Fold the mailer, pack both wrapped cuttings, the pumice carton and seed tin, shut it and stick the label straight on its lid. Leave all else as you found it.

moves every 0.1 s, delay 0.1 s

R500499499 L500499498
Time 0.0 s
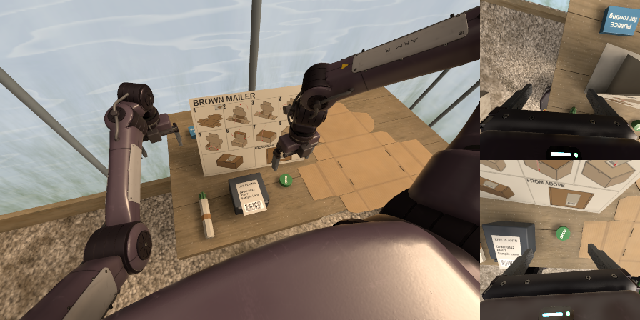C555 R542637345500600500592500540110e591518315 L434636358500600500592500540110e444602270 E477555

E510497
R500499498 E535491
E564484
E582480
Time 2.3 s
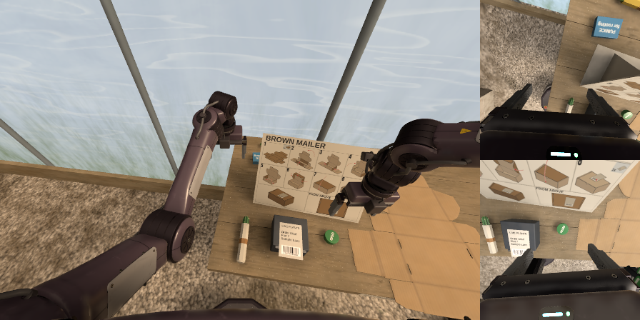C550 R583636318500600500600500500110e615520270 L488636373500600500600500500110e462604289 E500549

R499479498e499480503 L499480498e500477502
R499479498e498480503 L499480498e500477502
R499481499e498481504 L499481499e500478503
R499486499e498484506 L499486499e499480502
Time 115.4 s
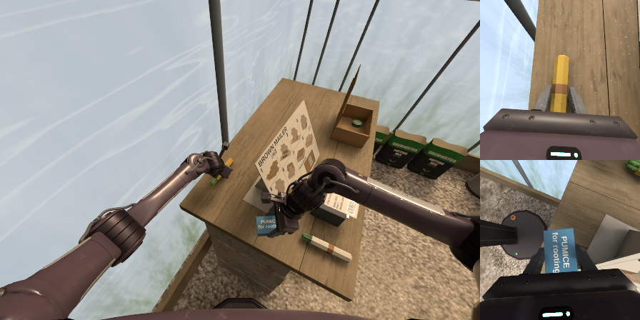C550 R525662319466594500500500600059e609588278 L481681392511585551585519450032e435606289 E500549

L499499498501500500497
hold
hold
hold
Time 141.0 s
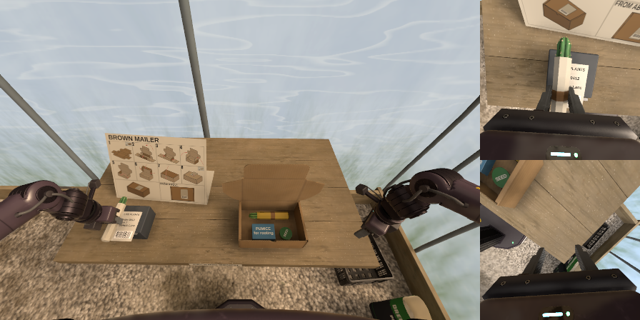C549 R604664318500600509571494571060e630564250 L394673326500598520600500499029e376581243 E500549

L565496496
L565498496
L565498497500502500500
L565499498500505500500
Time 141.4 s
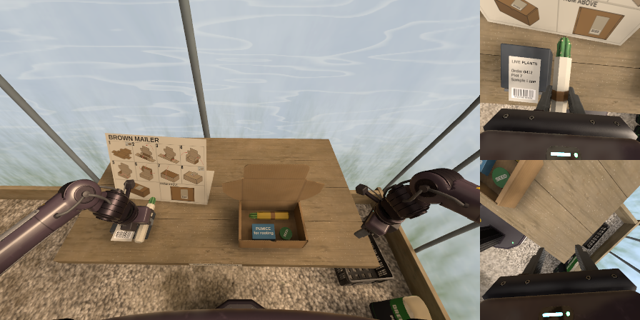C549 R604664318500600509571494571060e630564250 L423671325500598521600500498029e383594249 E500549

L566500498500515499500
L566500498500524499500e524519527
L566500498500528500500e522510534
L565500498500528500500e523505539
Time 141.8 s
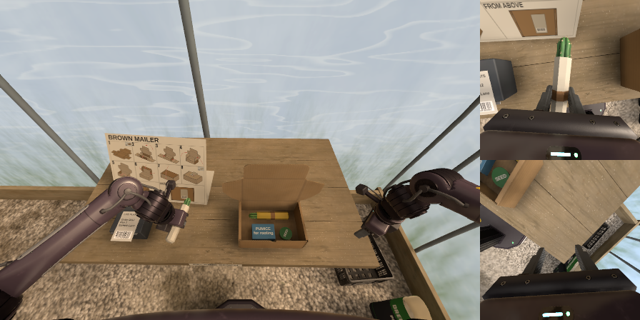C549 R604664318500600509571494571060e630564250 L453672325507598519594500467029e393603261 E500549

L565501499500528499500e528505540
L565501500500528499500e532502541
L565501500500527500500e538502538
L565501500500527500500e545504533
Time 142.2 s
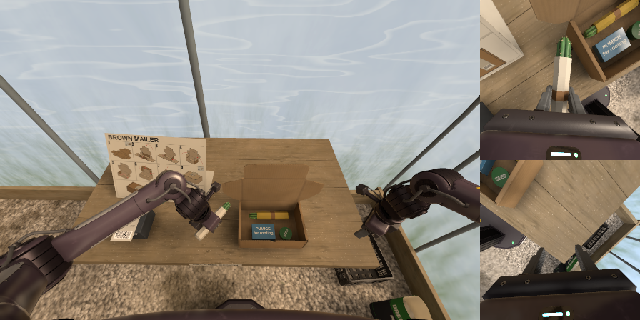C549 R604664318500600509571494571060e630564250 L482673325514598515572500430029e408604278 E500549

L565502500500528499500
L564502501500528499500
L564501501501528499500
L561501500501528499500
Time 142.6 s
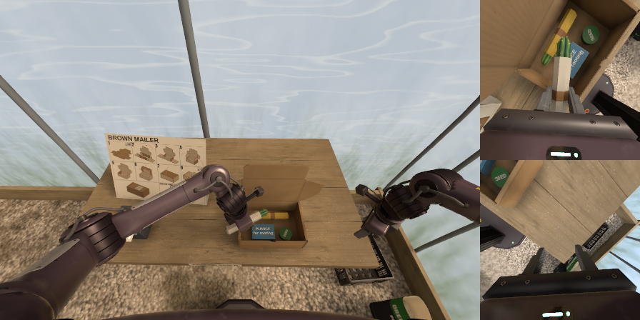C549 R603664318500600509571494571060e630564250 L515674326520598506530500405029e430604290 E500549

L547501499500528500500
L529500499500525500500
L512499499501515499500
L502498499501505499500
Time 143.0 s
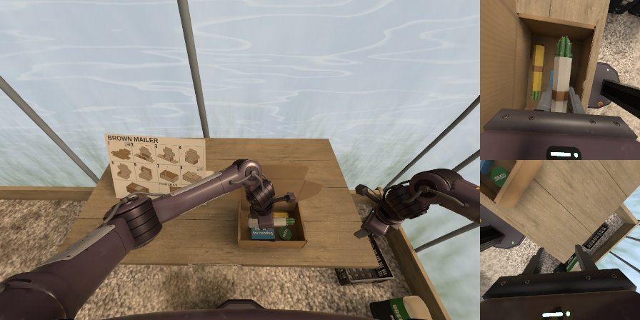C550 R603665318500600509571494571060e629564249 L526675326521598500501500400029e444600295 E500549

hold
hold
hold
hold
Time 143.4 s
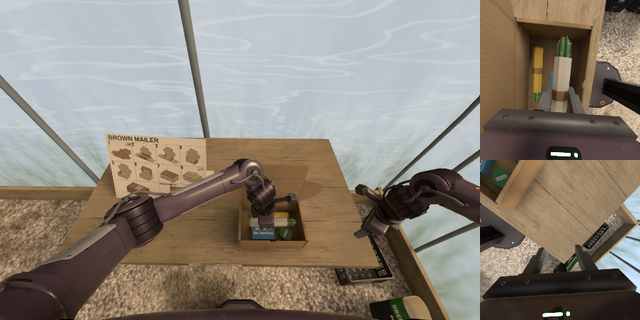C549 R603664318500600509571494571060e630564250 L527675326521598500500500400029e445600295 E500549

L499515499
R499499499 L498531499
L498536498
L499533499
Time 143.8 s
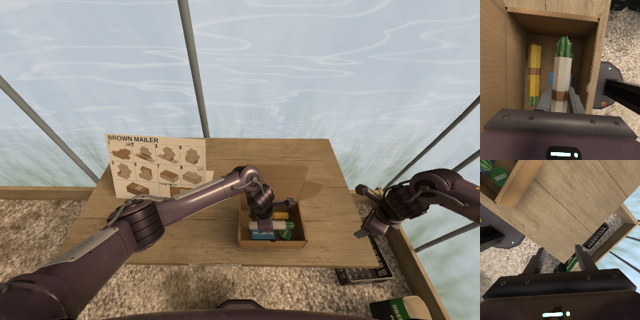C549 R603664318500600509571494571060e630564250 L526686326521598500500500400029e446603293 E500549

L499523499
L499512499500500500510
L499505499
hold
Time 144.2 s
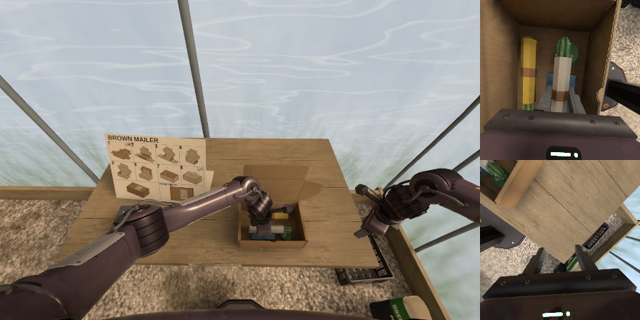C549 R603664318500600509571494571060e629564250 L526694326521598500500500400029e448604292 E500549

hold
hold
hold
R497497500500498501500 L499498499
